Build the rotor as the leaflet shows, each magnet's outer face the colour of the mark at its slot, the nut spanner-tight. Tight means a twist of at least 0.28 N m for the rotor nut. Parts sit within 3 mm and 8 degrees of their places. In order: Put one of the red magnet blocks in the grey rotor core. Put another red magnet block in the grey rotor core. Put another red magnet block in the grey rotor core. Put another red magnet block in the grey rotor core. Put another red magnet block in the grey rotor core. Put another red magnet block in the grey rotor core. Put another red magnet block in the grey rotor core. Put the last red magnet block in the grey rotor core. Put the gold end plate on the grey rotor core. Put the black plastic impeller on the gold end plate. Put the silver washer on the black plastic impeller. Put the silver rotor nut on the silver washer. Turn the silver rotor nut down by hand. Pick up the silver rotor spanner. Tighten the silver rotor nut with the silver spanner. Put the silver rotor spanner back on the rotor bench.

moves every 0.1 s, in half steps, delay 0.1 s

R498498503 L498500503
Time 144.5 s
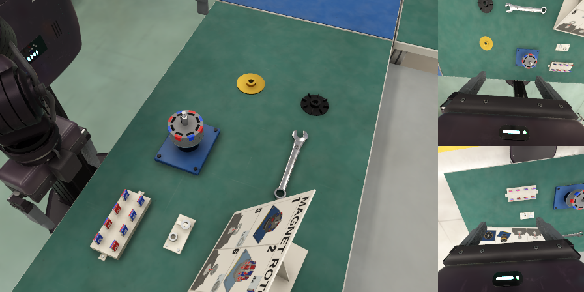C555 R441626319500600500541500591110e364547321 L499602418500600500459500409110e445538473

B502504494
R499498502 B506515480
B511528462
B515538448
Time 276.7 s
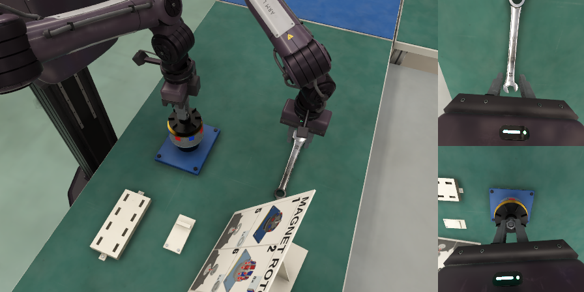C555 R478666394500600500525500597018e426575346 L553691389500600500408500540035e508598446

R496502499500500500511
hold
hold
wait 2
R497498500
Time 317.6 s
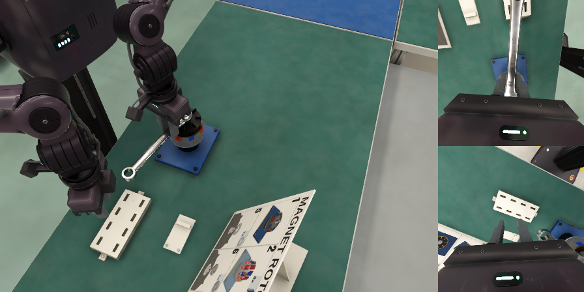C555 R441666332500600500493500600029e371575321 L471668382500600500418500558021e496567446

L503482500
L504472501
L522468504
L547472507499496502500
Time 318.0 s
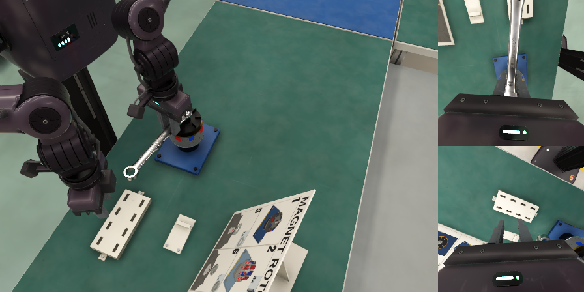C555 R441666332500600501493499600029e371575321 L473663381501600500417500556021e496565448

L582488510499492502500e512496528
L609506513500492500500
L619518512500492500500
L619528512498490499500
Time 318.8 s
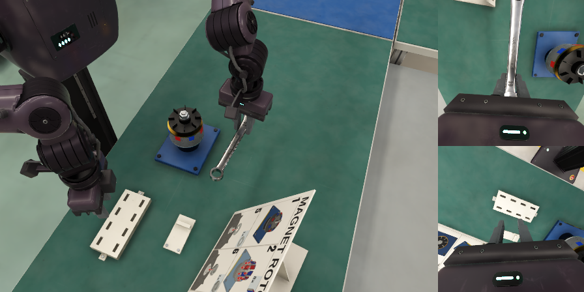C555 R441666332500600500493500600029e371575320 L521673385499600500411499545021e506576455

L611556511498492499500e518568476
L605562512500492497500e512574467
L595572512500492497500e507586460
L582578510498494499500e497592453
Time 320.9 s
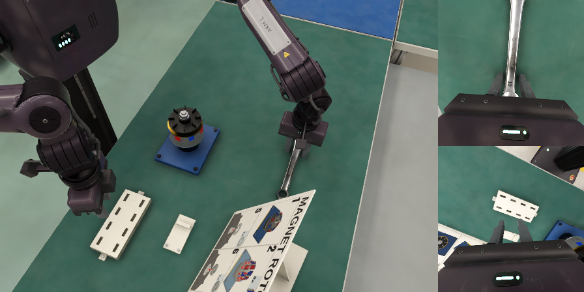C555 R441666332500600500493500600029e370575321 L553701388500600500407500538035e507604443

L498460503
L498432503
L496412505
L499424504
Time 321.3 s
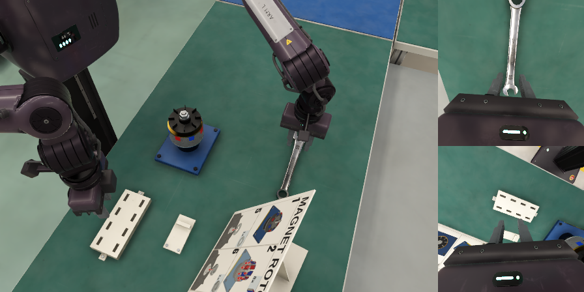C555 R441666332500600500493500600029e370575321 L553688388500600500407500538036e508596446

L498450503
L496476502500500500500
hold
hold
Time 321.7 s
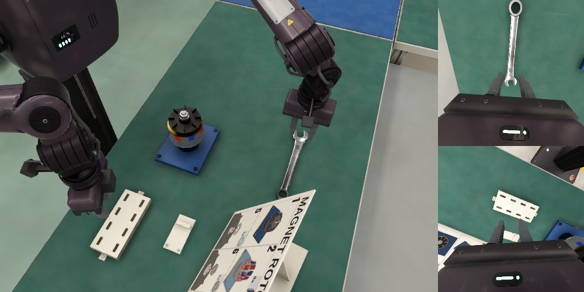C555 R441666332500600500493499600029e370575321 L553681388500600500407500538036e507593446

hold
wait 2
L496500505
L495500504
hold
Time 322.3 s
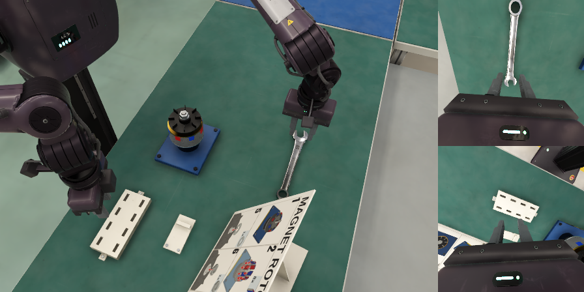C555 R441666332500600500493500600029e370575321 L553681388500600500407500538036e508593447

hold
hold
hold
hold
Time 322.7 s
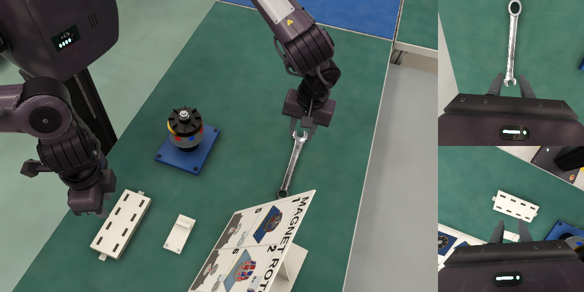C555 R441666332500600500493500600029e370575321 L552681388500600500407500538036e508593447

hold
hold
hold
hold
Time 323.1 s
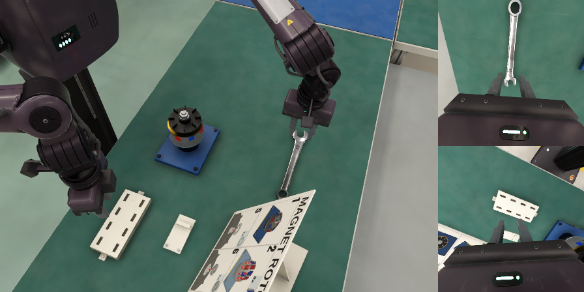C555 R441666332500600500493500600029e370575321 L552681388500600500407500538036e508593447

done
